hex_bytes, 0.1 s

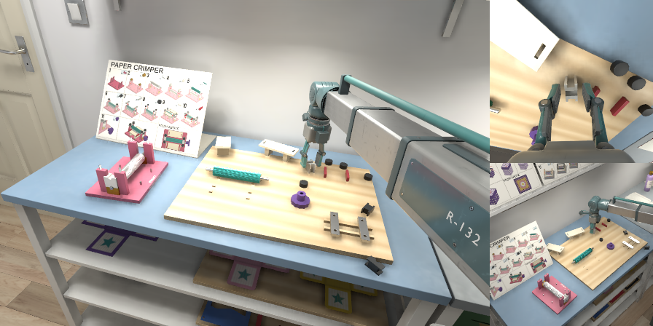R 241 481 818, 0 100 0, 98 0 22, 39. Base. Camera 529, 3 52 85, 100 -5 0

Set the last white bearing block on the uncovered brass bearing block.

800800800800800800FFF800800800
